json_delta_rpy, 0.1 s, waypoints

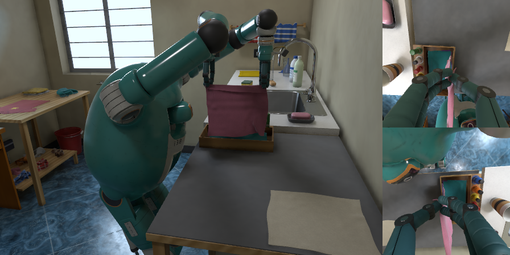R 220 152 273, -1 0 -100, -5 100 0, 0, tips 0 -17 143, 12 -7 143, -12 -5 143. L 436 174 269, 1 1 -100, 5 -100 -1, 0, tips 0 15 144, 12 3 144, -12 3 144. Base. Camera 516 -1000 524, -29 89 -35, 95 30 -4

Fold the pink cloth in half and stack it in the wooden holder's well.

{"right": {"position": {"x": 0.6, "y": 0.0, "z": -0.1}, "grip": 0.01, "thumb": {"thumb_x": 0.0, "thumb_y": 13.4, "thumb_z": -5.7}, "index": {"index_x": 0.0, "index_y": -8.7, "index_z": -5.3}, "middle": {"middle_x": 0.0, "middle_y": -7.2, "middle_z": -4.1}}, "left": {"position": {"x": 0.1, "y": 1.0, "z": 0.3}, "rotation": {"roll": 0.1, "pitch": -0.3, "yaw": -0.2}, "thumb": {"thumb_x": 0.0, "thumb_y": -15.4, "thumb_z": -7.2}, "index": {"index_x": 0.0, "index_y": 10.2, "index_z": -5.4}, "middle": {"middle_x": 0.0, "middle_y": 11.7, "middle_z": -6.4}}}
